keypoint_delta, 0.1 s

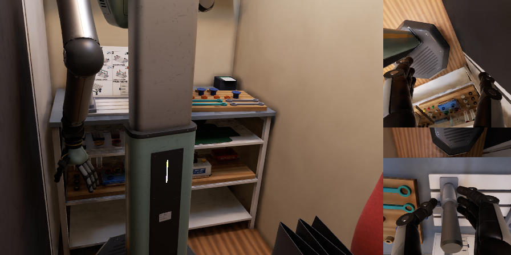R -187 386 1514, 0 100 0, -92 1 -39, 39, tips 0 -29 144, 23 28 147, 0 28 147, -23 27 146. L -390 630 1028, -2 100 -1, -98 -1 22, 126, tips 0 76 145, 23 -74 147, 0 -74 147, -23 -74 147. Base. Camera 1301, 2 35 94, 100 -6 0

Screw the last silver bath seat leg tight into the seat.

R499500502486499527515500473t500500500i500499500m500500500r500500500 L500500500 B500500500
